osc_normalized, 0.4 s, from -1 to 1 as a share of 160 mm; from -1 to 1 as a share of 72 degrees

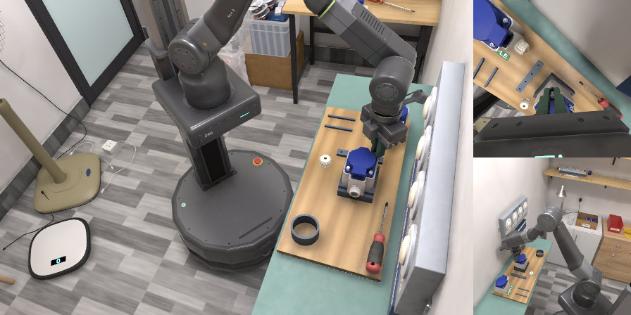R 564 224 930, 0 0 -100, 99 -13 0, 8. Base. Camera 1000 -320 1750, -60 23 -77, 52 84 -15

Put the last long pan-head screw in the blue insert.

[0.001, -0.001, -0.044, 0.000, 0.000, 0.000, 1.00, 0.000, 0.000, 0.000]
